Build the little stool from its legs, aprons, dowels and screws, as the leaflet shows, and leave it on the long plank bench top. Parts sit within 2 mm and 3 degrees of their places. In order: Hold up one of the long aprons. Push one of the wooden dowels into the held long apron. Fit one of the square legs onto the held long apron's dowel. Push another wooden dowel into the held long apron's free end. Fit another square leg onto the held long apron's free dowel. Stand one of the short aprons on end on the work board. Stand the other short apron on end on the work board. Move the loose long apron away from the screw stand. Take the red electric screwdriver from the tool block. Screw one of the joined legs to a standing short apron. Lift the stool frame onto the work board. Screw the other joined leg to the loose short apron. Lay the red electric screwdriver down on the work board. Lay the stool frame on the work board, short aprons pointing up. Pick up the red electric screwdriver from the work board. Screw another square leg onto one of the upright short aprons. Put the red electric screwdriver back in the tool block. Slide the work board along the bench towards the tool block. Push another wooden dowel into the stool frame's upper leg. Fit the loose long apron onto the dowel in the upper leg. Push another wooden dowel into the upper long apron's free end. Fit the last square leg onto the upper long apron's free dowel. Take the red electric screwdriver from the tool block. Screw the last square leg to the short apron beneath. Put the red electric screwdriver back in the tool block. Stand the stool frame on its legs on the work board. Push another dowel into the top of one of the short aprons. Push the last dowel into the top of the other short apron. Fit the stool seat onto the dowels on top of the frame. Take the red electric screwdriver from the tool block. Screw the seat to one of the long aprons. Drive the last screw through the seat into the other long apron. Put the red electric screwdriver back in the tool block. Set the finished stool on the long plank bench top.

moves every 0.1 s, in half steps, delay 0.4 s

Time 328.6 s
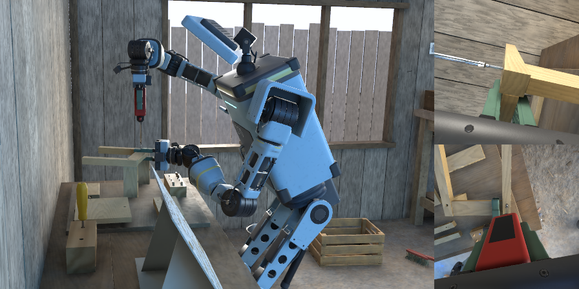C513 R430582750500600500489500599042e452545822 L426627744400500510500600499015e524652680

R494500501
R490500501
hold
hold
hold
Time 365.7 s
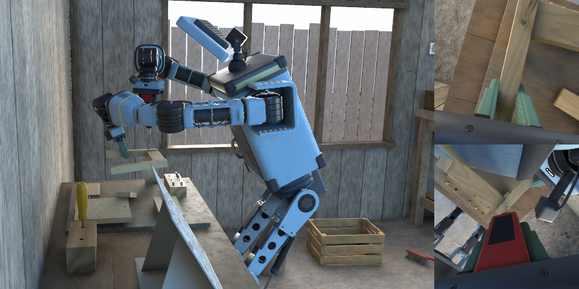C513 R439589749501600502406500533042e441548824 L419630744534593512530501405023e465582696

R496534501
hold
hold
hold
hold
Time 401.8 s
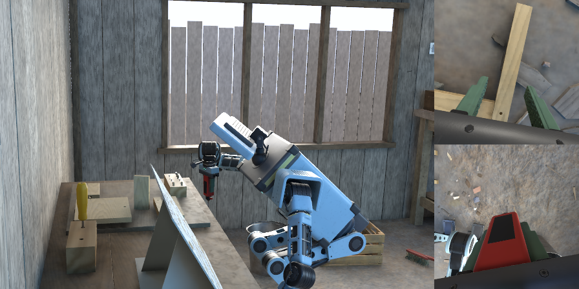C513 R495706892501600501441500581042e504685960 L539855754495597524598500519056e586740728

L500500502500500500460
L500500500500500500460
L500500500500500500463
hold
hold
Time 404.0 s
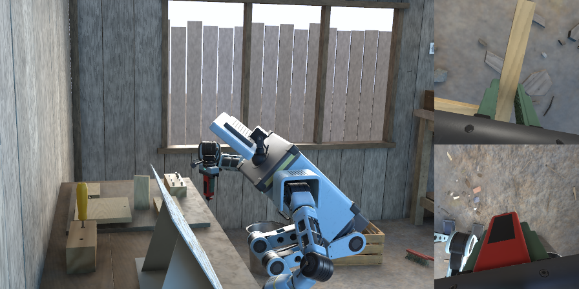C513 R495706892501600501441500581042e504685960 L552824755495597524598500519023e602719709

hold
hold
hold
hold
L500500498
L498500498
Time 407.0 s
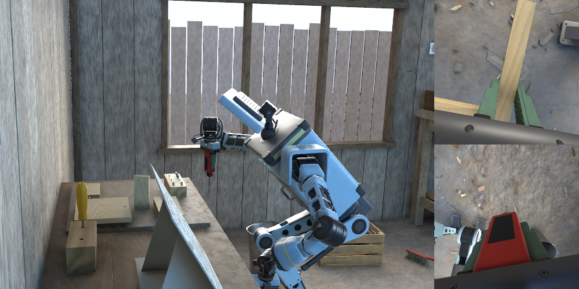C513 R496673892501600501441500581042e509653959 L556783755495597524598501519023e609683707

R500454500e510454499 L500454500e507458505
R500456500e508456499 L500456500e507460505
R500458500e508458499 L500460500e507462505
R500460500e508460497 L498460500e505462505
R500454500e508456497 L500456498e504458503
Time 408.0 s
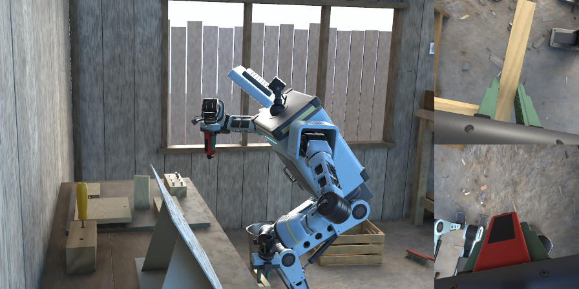C513 R496651892501600501441500581042e513632958 L556761755495597524598501519023e612664709

R500460500e504460497 L500460500e504464503
R500458500e504458497 L500460500e504462503
R500454500e504456497 L498456500e504460501
R500456500e504458497 L500458500e504462501
R500460500e504460497 L500460500e504462501
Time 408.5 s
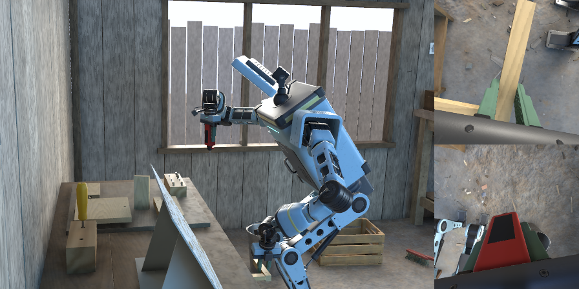C513 R496640892501600501441500581042e515620958 L556750755495597523598501519023e613653710

R500456500e504456497 L498456498e502458500
R500456500e504456497 L498456498e502458500
R500456500e504456497 L500456498e504460501
R500456500e504456497 L500456500e504460501
R500454500e504454497 L500454500e504458501
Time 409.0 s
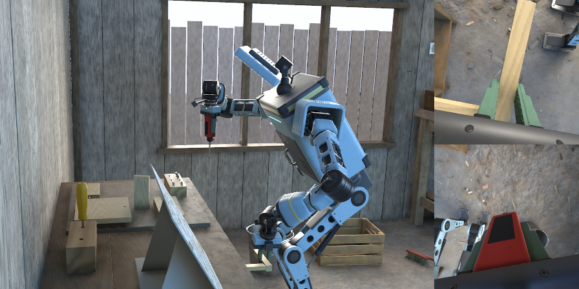C513 R496629892501600501441500581042e516610958 L556739755495597524598501519023e614643711

R500452500e504454497 L500454500e504458501
R500452500e504454497 L500454500e504458501
R502456500e504458497 L500458500e502460502
R502462500e506460497 L502462500e503462504
R500468500e508462499 L502466500e503464506
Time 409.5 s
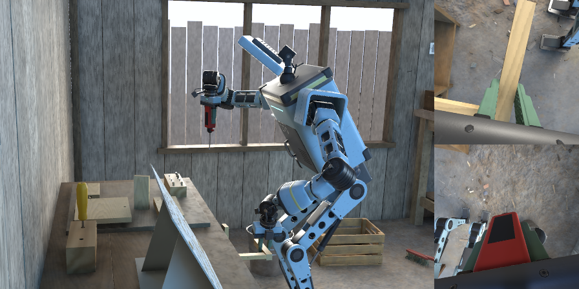C513 R495618892501600501441500581042e517598957 L556727755495597524598501519023e615632711

R500474500e508466499 L500474500e503470508
R500480500e506476499 L500482500e503480506
R500488500500500498500e502488498 L504488501e503490504
L504494499500500500500e502496502
hold
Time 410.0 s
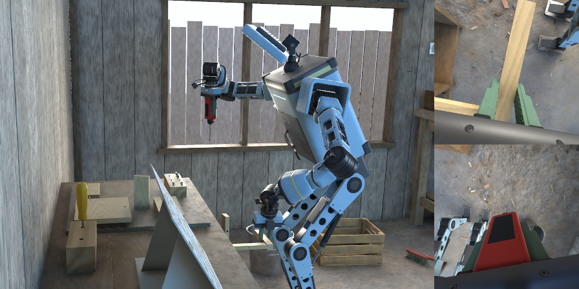C513 R495608892500600501442500581042e519587957 L556717755495597524598501519023e616622712

hold
hold
R489484508 L489462508502498500500
R478472515e501476506 L480426517506494497500
R472466518e501466506 L475402524508492497500
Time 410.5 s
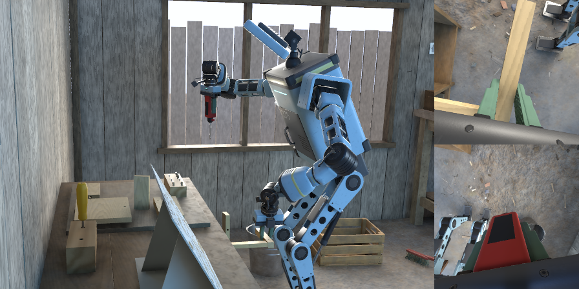C513 R495606891502600501441501581042e519584957 L557716756496597524598500519023e616619713

R472468518e501468504 L475394527509490495500
R472468518e500470502 L471388528509490495500
R472468518e500470502 L471390528509490495500
R472468518e500468500 L471392528509492495500
R476470517e500474500 L471390528509492493500
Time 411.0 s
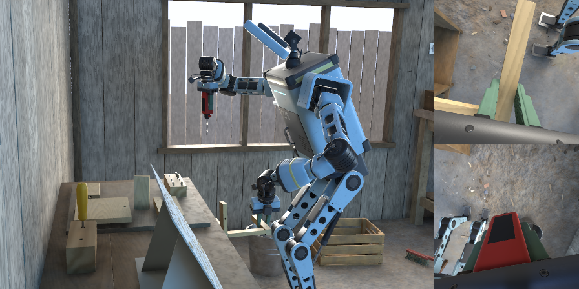C513 R491601894502600500441501581042e519580958 L552700759497596528597496523023e615615710

R485480510e500484500 L471390528509490493500
Re500492500 L472392530511488494500
L466394533513488492500
L463396537515486490500
L457398544519480487500
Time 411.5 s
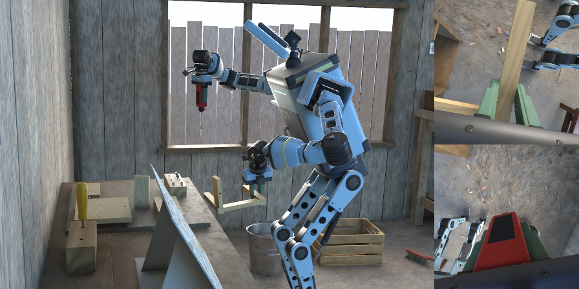C513 R484594899501600500442501581042e520572958 L545671767501593536594487532023e610608707

L454402548522476485500
L450406551526474484500
L449412553526474482500
L447416555528472482500
L445418556528472482500
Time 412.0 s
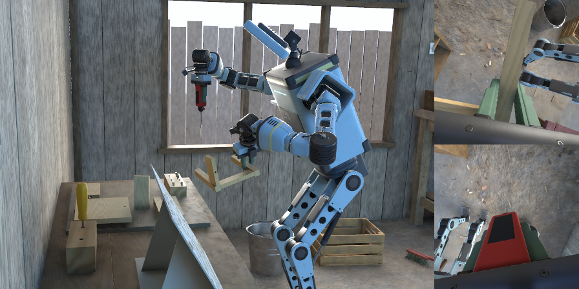C513 R484594899501600500441500581042e520571958 L533640778504585552584469544023e595609709

L445418554528470482500
L445420554528470480500
L443424556528472480500
L441428558528472482500
L437434559528470482500e452496533
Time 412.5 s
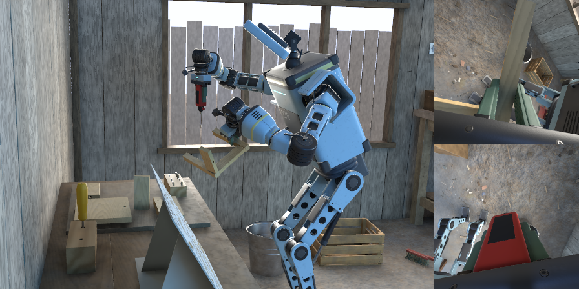C513 R484594899501600501441500581042e520572958 L520620792503570571566445552023e581611715

L433440559528470480500
L430448562528470480500
L428452564528470482500
L426456562528470482500
L426460562528470480500
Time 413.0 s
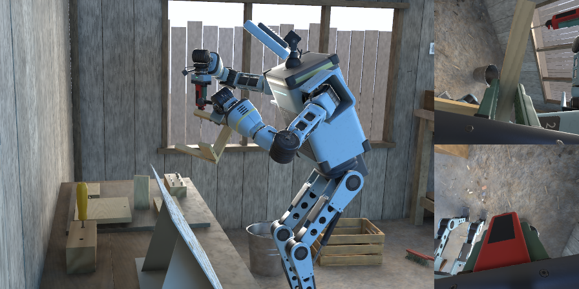C513 R484593899501600500441500581042e520571958 L504601807493550586538421548023e566612724

L424462565528470480500
L424462563526470480500
L433466555524474483500
L445472544520478487500
L469484524511486492500
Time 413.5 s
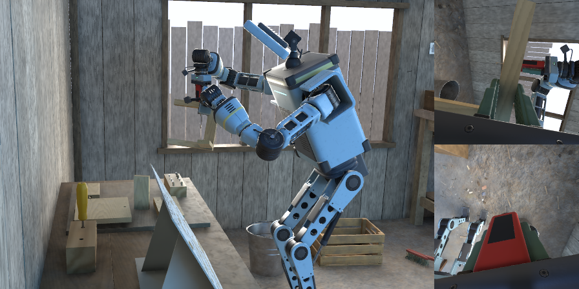C513 R484594899501600501441500581042e520571958 L484589824477529593510406532023e554612737

hold
L500500498
L500502498500500500500
hold
hold
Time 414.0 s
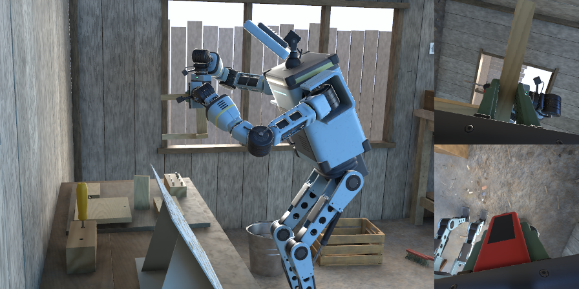C513 R483594899501600500441500581042e520571958 L470582835463517591493401516023e546612748

hold
B501501500
B503504500
B505508500
B508511500
B511515500
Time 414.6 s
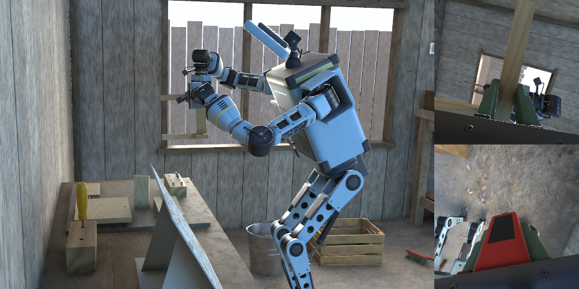C513 R484594899501600500441500581042e520571958 L470582835463517591493401516023e546612748

B514519500
B516522500
B518525500
B520528500
B522531500
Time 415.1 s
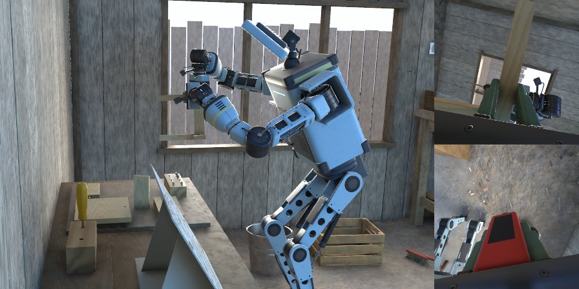C513 R480594892501600500441500581042e517571951 L467582828463517591493401516023e543612741

B523533500
B525535500
B526536501
B527537501
R500498500 B527538500
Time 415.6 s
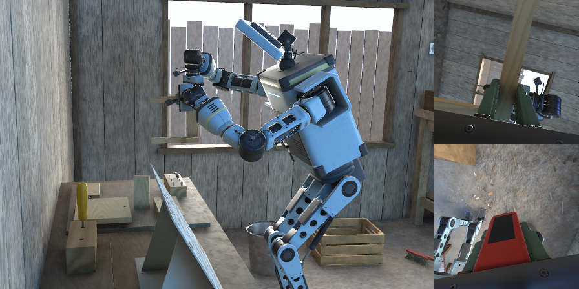C513 R474594876501600500441500581042e511571937 L460582812463517591493401516023e537612727

B528539500
B528539500
B528539500
B527538500
B526537500
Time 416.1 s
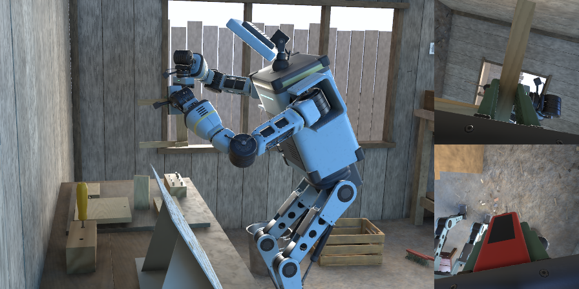C513 R464594854501600500441500581042e501571915 L451582789462517591493401516023e528612705

B525535500
B524533500
B523531500
B521528500
B518526500
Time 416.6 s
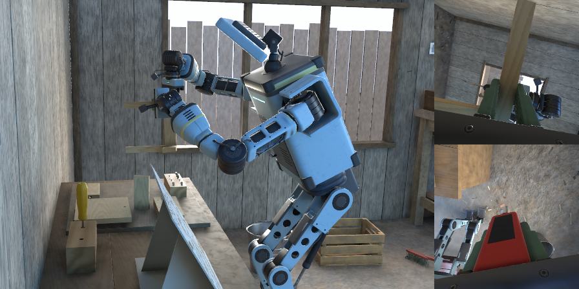C513 R454594830501600500441500581042e491571892 L441582766462517591493401516023e518612682

B516523500
B514519500
B511515500
B509512500
B506509500
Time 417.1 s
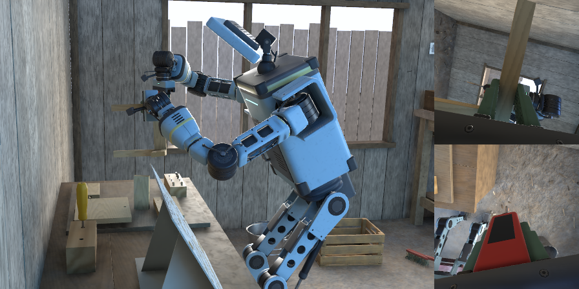C513 R446594811501600501441500581042e482571871 L432582747462517591493401516023e508612661

hold
hold
hold
hold
hold
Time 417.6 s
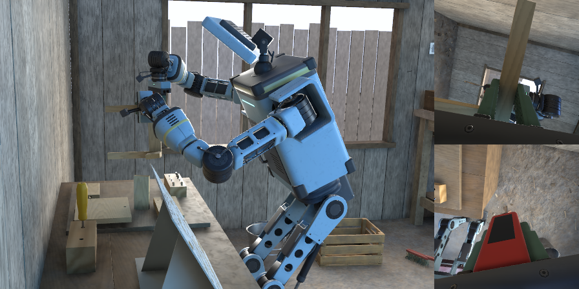C513 R443594805501600501441500581042e479571864 L430582740462517591493401516023e506612654

hold
hold
hold
L497520508506500503500
L492544519515500506500
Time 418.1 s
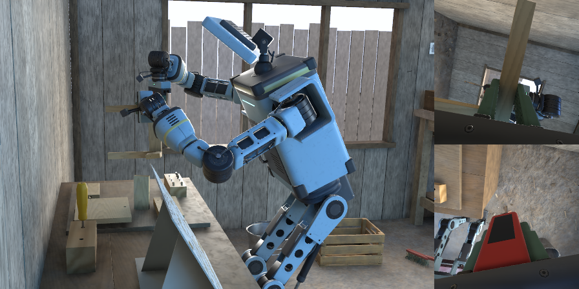C513 R443594805501600500441500581042e479571864 L430582741462517591493401516023e506612654

L489562526521500507500
L489562526521500507500
L493560521517500506500
L494554515513500504500
L497552506
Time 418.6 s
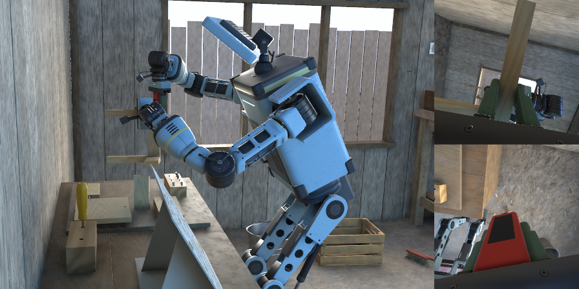C513 R443594805501600500441500581042e479571864 L429589743462509592496400509023e508617657

L498548502
L500538500
L502530502
L502520502
L500514500
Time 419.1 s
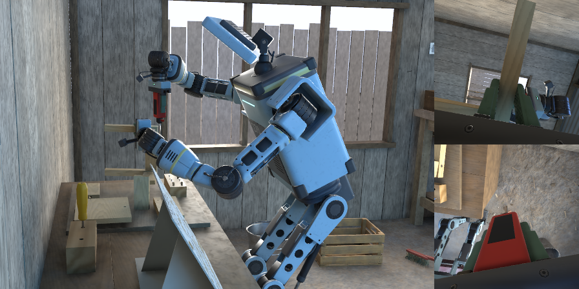C513 R443593805501600500441500581042e479571864 L427605747462497592500400497023e515631667

L500508498
hold
hold
hold
hold
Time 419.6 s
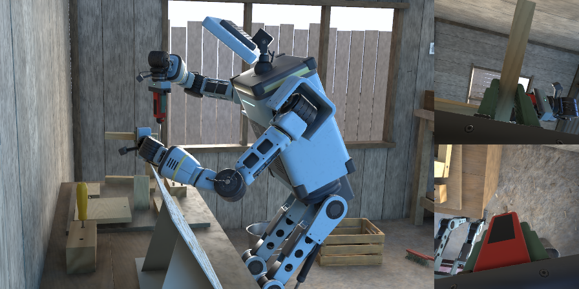C513 R443594805501600500441500581042e479571864 L427611748462497592500400497023e516633669

hold
L500496502502500500500
hold
hold
L502500500
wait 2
L500502500
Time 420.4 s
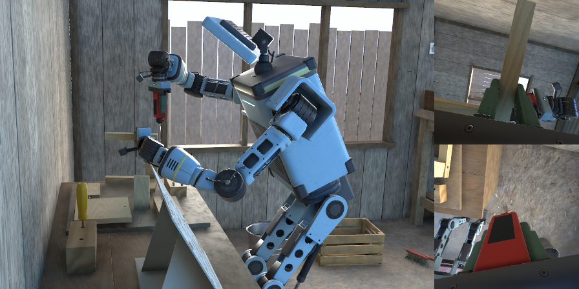C513 R443594805501600500441500581042e479571864 L427611748462497592500400497023e516633669

L500506500500500500523
hold
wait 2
L501500496
L511498476
L522496455498500502500
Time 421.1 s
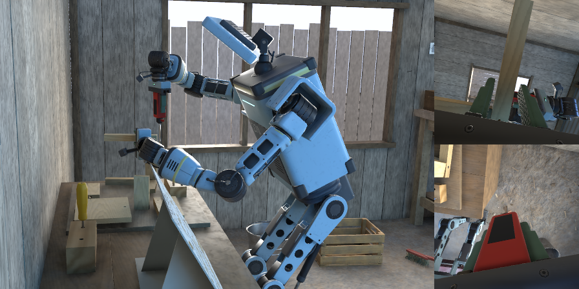C513 R443593805501600500441500581042e479571864 L427612748462497592500400497046e517634669

L527488448494498513500
L530474456490496528500
L533460475482494547500e520500467
L534446496476494564500e511498474
L538438509472494576500e506498485
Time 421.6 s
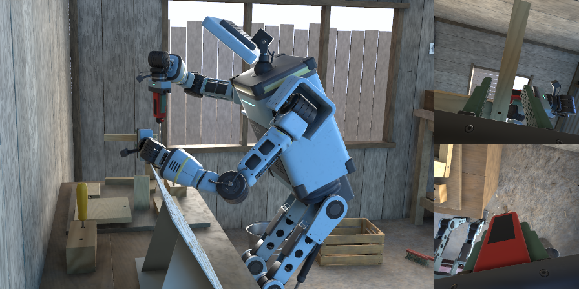C513 R443594805501600500441500581042e479571864 L429611743462497592501400497046e519635665

L542440515469494583500
L549444520465496585500
L556454527465498583500
L563464536465500583500
L568476543462502582500
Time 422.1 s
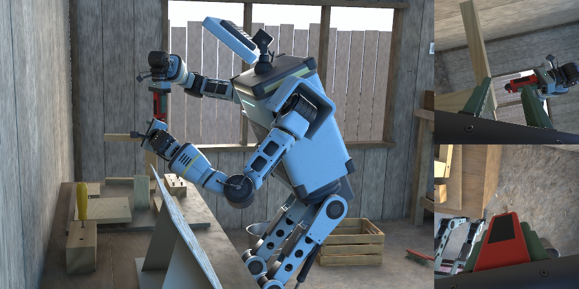C513 R443594805501600500441500581042e479572864 L438600738459495591546413516046e524635658

L571488547460506582500
L571498549456508580500
L567512550454510579500
L563526550454510577500
L559540549451512575500
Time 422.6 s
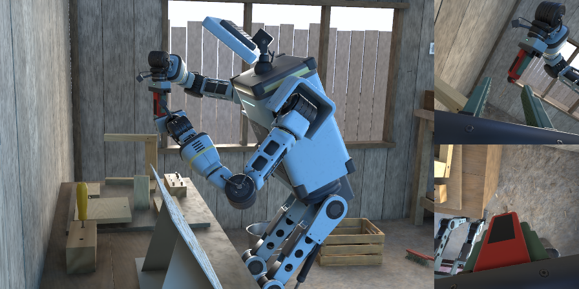C513 R443594805501600500441500581042e479571864 L454588746461495592590479537046e525634656

L550550544447512572500
L539560539442512568500
L529568533440510566500
L513574522438508565500
L500578514434506563500
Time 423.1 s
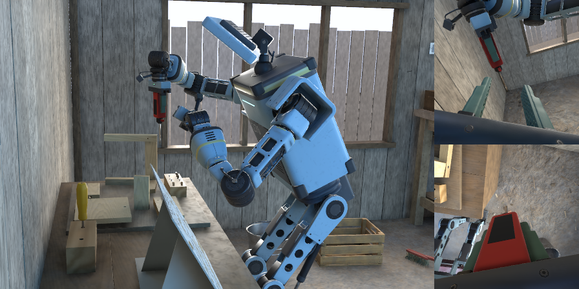C513 R443594805501600500441500581042e479571864 L471593760469510594579558520046e521630653

L484576502431502560500
L473570492431496558500
L459560481433490557500
L452548472433486559500
L447530465435480559500
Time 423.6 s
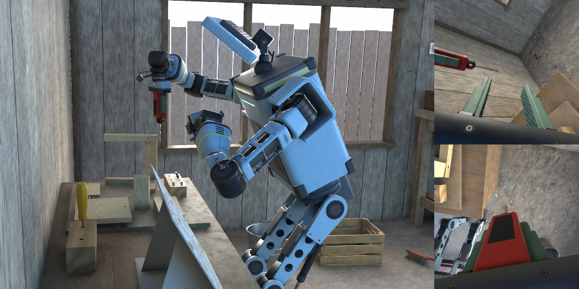C513 R443593805501600501441500581042e479571864 L477611767461541582529591469046e513622654

L446512461439476560500
L452494460448474561500
L458480459454472561500
L462468461459472558500
L467464464463472555500
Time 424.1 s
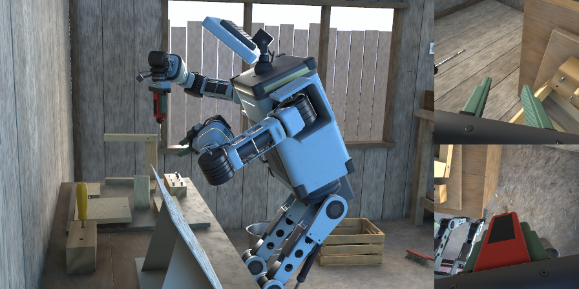C513 R443593805501600500441500581042e479571864 L466626762428552545492558419046e504614662

L476470471472478546500
L483476480480484535500
L490486489488490518500
L497496496
L500500498500500500500
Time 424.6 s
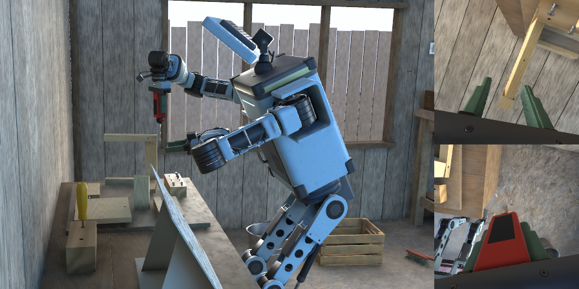C513 R443593805501600500441500581042e479571864 L455621751402516508495514401046e498609671

hold
L496502501
L476504501500504500500
L454504500498506500500
L443504499498506498500
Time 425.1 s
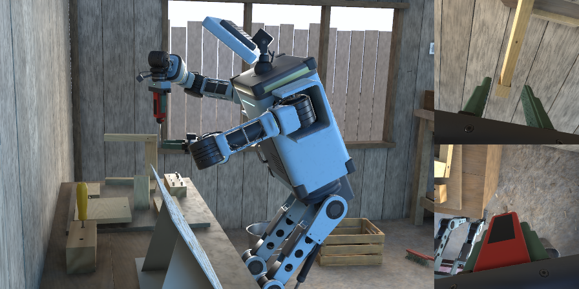C513 R443593805501600500441500581042e479571864 L453617749400500499501503400046e496607673

L446502501500506498500
L452500502e494484497
L458500502e494486503
L476500501
L492500501
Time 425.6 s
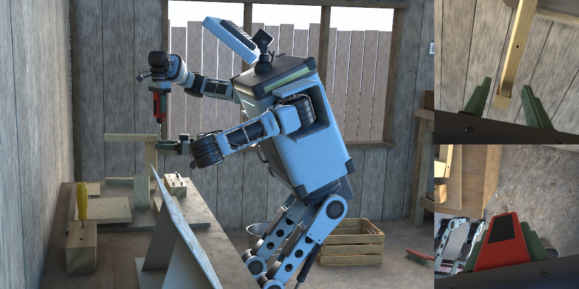C513 R443593805501600500441500581042e479571864 L445618749400500502498502400046e496605671

hold
L502500500500500500461
hold
hold
hold
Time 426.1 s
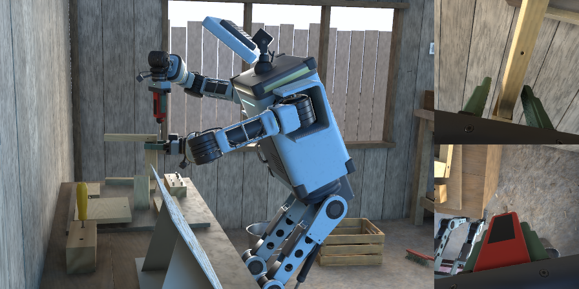C513 R443594805501600500441500581042e479571864 L436619749400501504496503400046e495603671

hold
hold
hold
hold
hold
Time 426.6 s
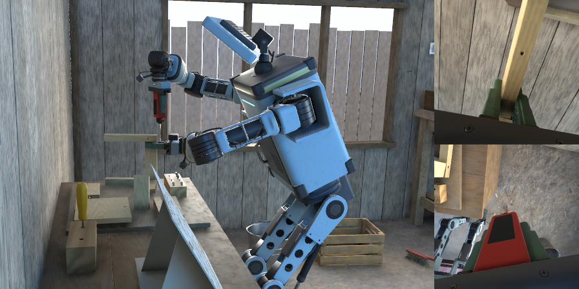C513 R443594805501600500441500581042e479571864 L436619749400501504496503400015e495603671

hold
L500476500
L500450500502500500500
L497430496510500501500
L497428490520500501500
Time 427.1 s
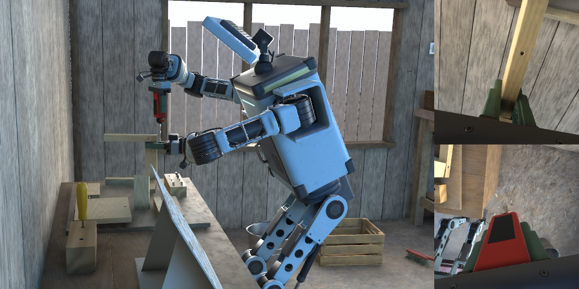C513 R443593805501600500441500581042e479571864 L436619749400501504496503400015e495603671

L494428487533502502500
L494438485540502501500e503492479
L498454484544500498500
L500464484544500498500
L502476488544502498500
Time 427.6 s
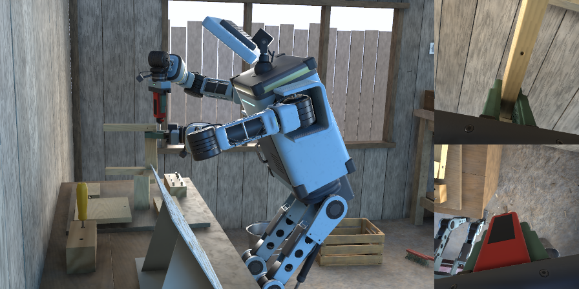C513 R443593805501600500441500581042e479571864 L436606748400501504496510401015e494598669

L504482487544502498500
L506488487544500498500
L507490489544500500500
L507494491544500500500
L509496491544502498500e515530494
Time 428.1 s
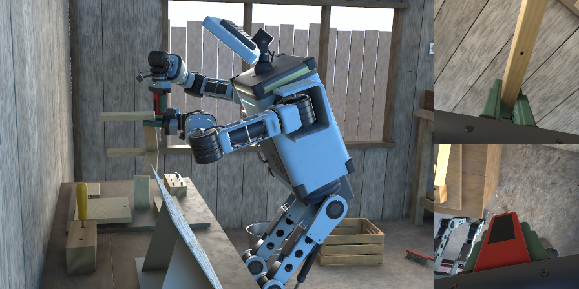C513 R443594805501600500441500581042e479571864 L435595744400501506496549413015e496601664

L513498490546502498500e517530494
L517500490546500498500
L521506491544500498500
L525510493544502498500
L529512492544502498500
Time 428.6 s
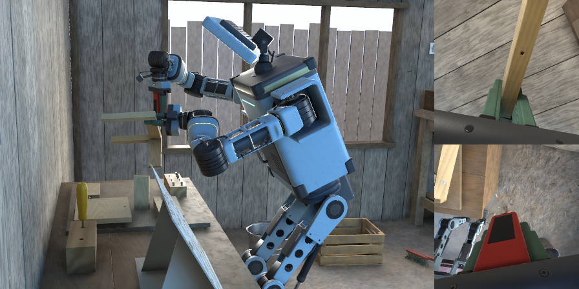C513 R443594805501600500441500581042e479571864 L437593741400501507496580440015e501609663

L533516494544502498500
L532516496540500499500
L526514497532500498500e523530503
L514506498518500500500
hold
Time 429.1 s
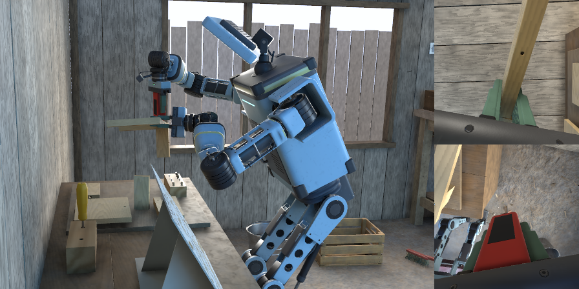C513 R443594805501600500441500581042e479571864 L442595739400500508498597478015e507620662

hold
L500500500
B502503500
B505509500
L499500496502500500500 B508517500
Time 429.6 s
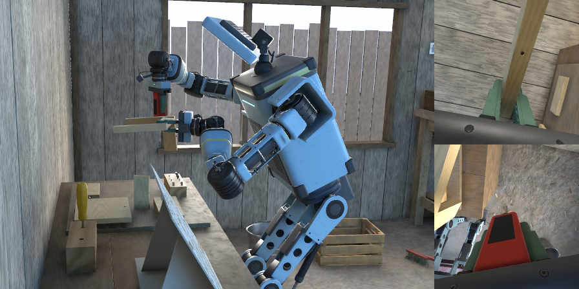C513 R443593805501600500441500581042e479571864 L448597738400499508500600501015e513627663

L499500494 B511523500
B513528500
B515531500
B516533500
B517534500
B517534500
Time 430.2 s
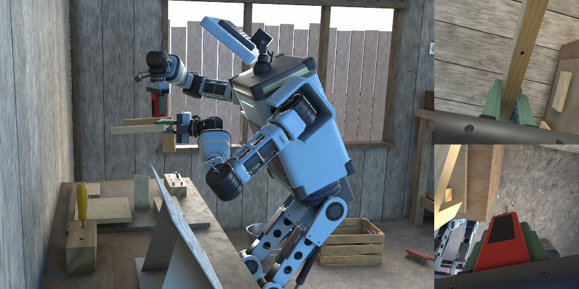C513 R441594798501600500441501581042e478572857 L446598731400500508500600501015e511627656

B516532500
B514529500
B512524500
B509519500
B506512500
